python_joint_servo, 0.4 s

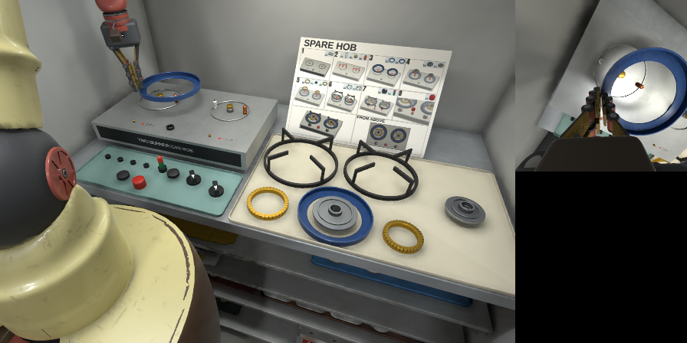R joints -23 33 25 68 -2 55 -3, 673 272 968, 0 -3 -100, 46 -89 3, 2. Torso joints 250. Base. Camera -120 -295 1381, 73 17 -66, 22 -98 -1
arm.servo_j([-0.409, 0.570, 0.433, 1.183, -0.032, 0.960, -0.049])
arm.gripper.move(0.002)
torso.move(0.250)
base.move(0.000, 0.000, 0.000)

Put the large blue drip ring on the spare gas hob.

arm.servo_j([-0.469, 0.683, 0.389, 1.068, -0.028, 0.999, -0.027])
arm.gripper.move(0.000)
